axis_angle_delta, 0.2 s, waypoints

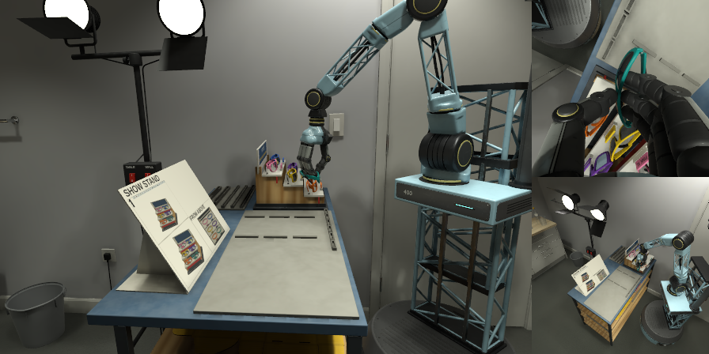R 379 -345 183, 6 -1 -100, 99 -14 6, 2, tips 0 -16 176, 30 13 178, 0 10 178, -30 12 179. Base. Camera 1189 709 452, -47 -85 -22, -87 49 -3

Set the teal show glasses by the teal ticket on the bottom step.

position: -3.8 -4.8 0.5; rotation: -0.06 0.08 -0.99 6.5; gripper: 0.0; thumb: 0.0 0.9 -0.4; index: 0.0 -0.4 -0.1; middle: 0.0 -0.2 -0.1; ring: 0.0 -0.5 -0.2
base: 0.0 0.0 0.0
